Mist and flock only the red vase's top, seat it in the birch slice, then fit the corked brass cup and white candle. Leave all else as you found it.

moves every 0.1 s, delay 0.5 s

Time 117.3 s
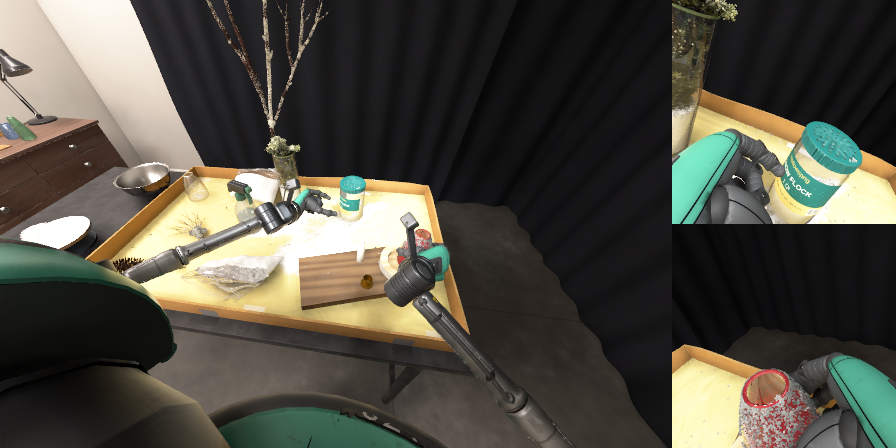C544 R550611345491565575599501511068t515506624i521587625m504591625r487588622l472584609e578599237 L496613387584549521524502403042t515492625i515415626m506456574r490460566l479461560e405578293 E520544

R500503499 L513518447499504506500t500502500i500497500m500500501r500500501e496508479
L512518450498504505500t500503500e498507482
L511516455498504505500e499506484
R500499500 L509512465e500506486
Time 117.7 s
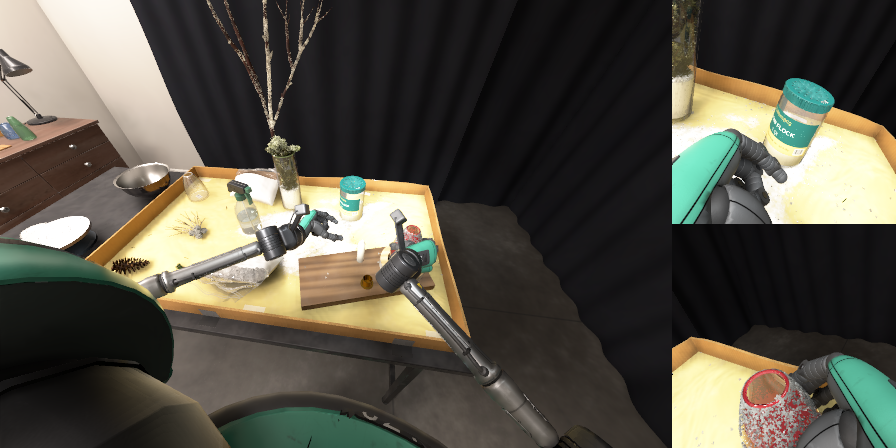C544 R549619353491565575599501511068t515506624i521587625m504591625r487588622l472584609e573598243 L501619362580558515518501402030t515484624i515423626m506456574r490460566l479461560e399581281 E520544

L506508477499502502500e501504491
L503505488e501502496
L501501496500501501500
L500500500
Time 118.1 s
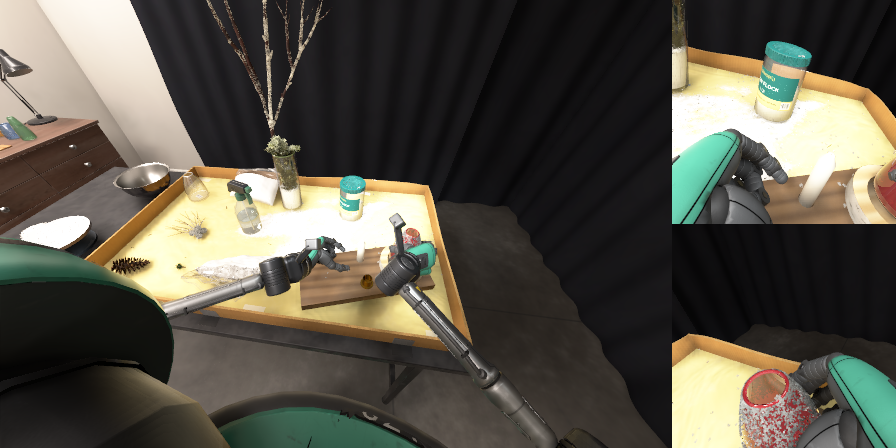C544 R549620353491565576599501511068t515506624i521587625m504591625r487588622l472584609e573598243 L505625344577563511514500401032t515485624i515420626m506456574r490460566l479461560e398583275 E520544

hold
hold
hold
hold
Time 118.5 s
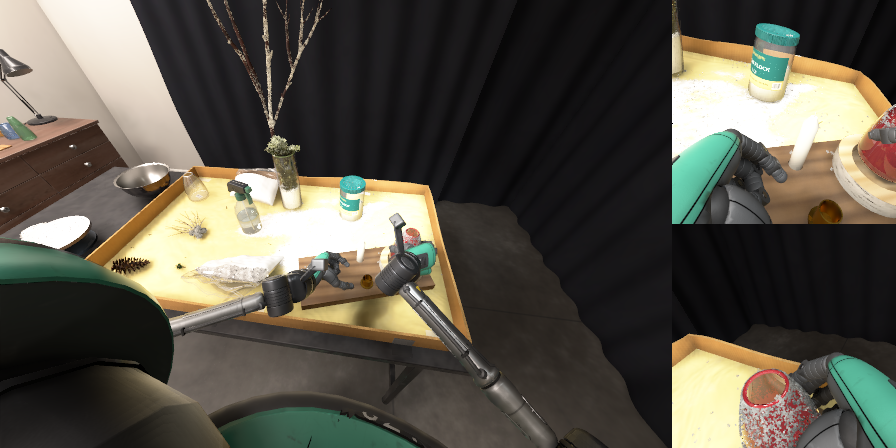C544 R549620353491565576599501511068t515506624i521587625m504591625r487588622l472584609e573598243 L507628335575565508511500401034t515487624i515420626m506456575r490460566l479461560e398585270 E520544

hold
hold
hold
hold
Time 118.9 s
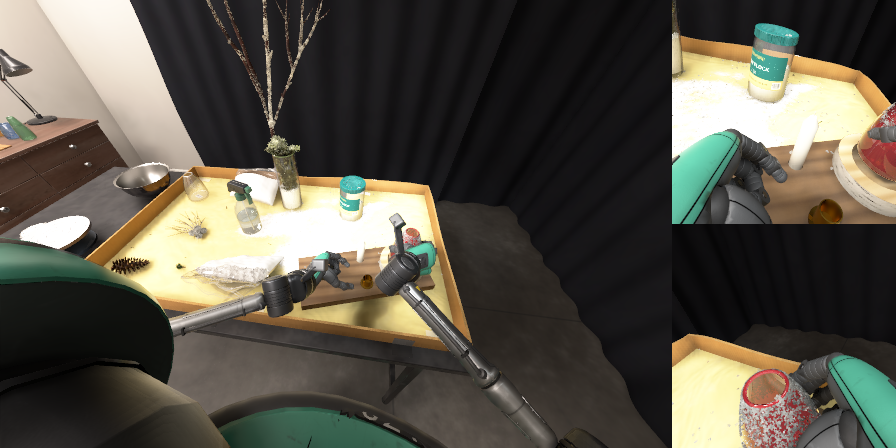C544 R549620353491565576599501511068t515506624i521587625m504591625r487588622l472584609e573598243 L507628336575566508511500401034t515487624i515420626m506456575r490460566l479461560e398585270 E520544

hold
hold
hold
hold
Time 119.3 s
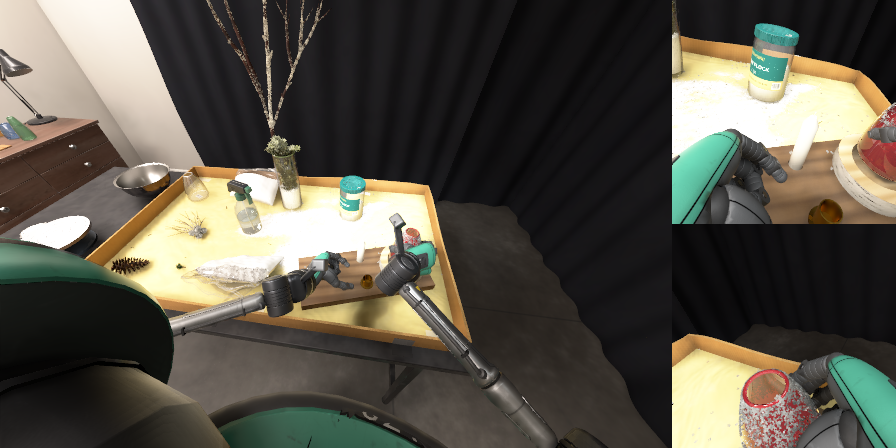C544 R549620353491565576599501511068t515506624i521587625m504591625r487588622l472584609e573598243 L507628336575566508511500401034t515487624i515420626m506456575r490460566l479461560e398585270 E520544

hold
hold
hold
R500500500
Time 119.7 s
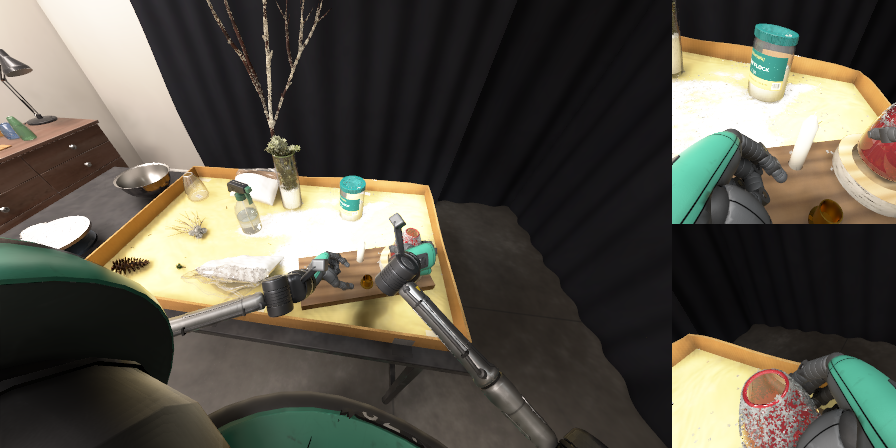C544 R549620353491565576599501511068t515506624i521587625m504591625r487588622l472584609e573598243 L507628336575566508511500401034t515487624i515420626m506456575r490460566l479461560e398585270 E520544

R501502501501499500500
R501504501501499499500
R501505500
R500505500
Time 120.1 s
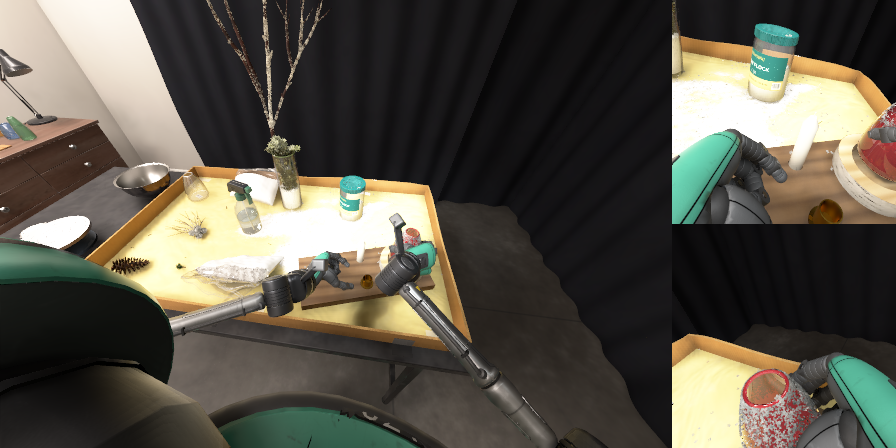C544 R549620353491565576599501511068t515506624i521587625m504591625r487588622l472584609e573598243 L507628336575566508511500401034t515487624i515420626m506456575r490460566l479461560e398585270 E520544

R499505500
R499505500
R500505499
R500505499
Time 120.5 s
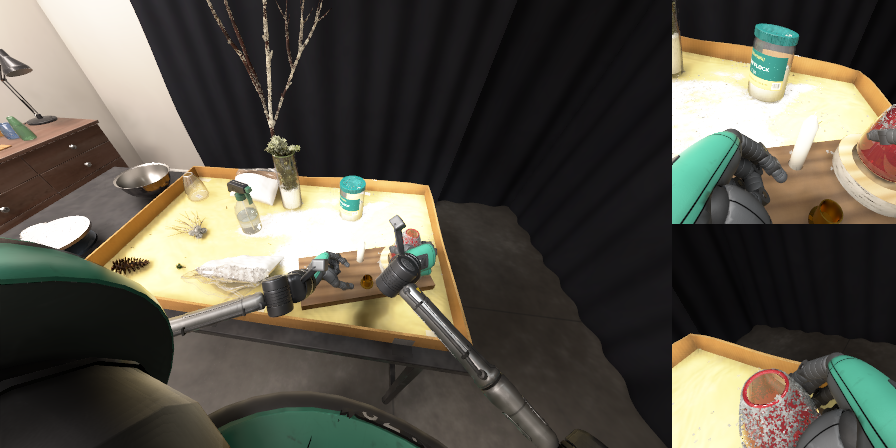C544 R549621353491564576599500512068t515506624i521587625m504591625r487588622l472584609e573598242 L507628336575566508511500401034t515487624i515420626m506456575r490460566l479461560e398585270 E520544

R500505499
R500505500
R500506500
R500505500
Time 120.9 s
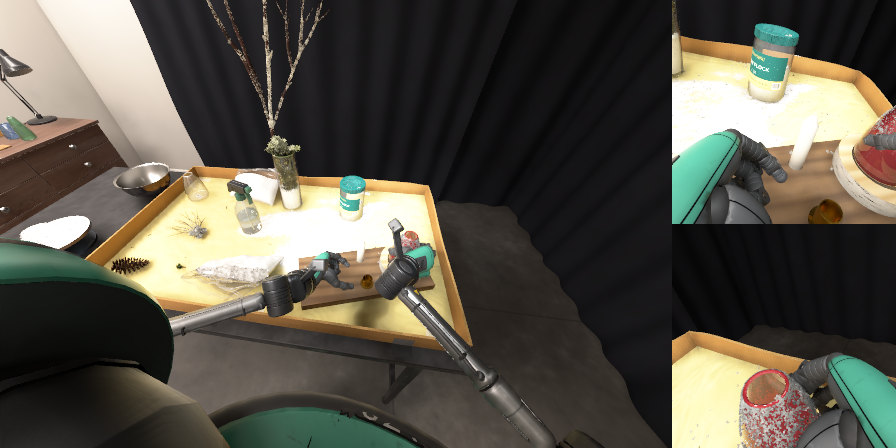C544 R549623353491564576599500512068t515506624i521587625m504591625r487588622l472584609e573599242 L507628336575566508511500401034t515487624i515420626m506456575r490460566l479461560e398585270 E520544

R500500500500500500500
R500499500
hold
hold
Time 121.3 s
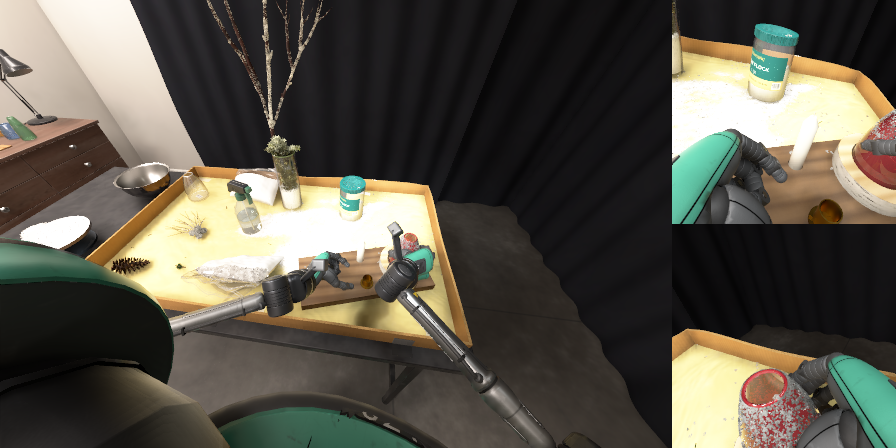C544 R549625353491564576599500512068t516505624i521587625m504590625r487588622l472584609e572599242 L507628336575566508511500401034t515487624i515420626m506456575r490460566l479461560e398585271 E520544

hold
hold
hold
hold
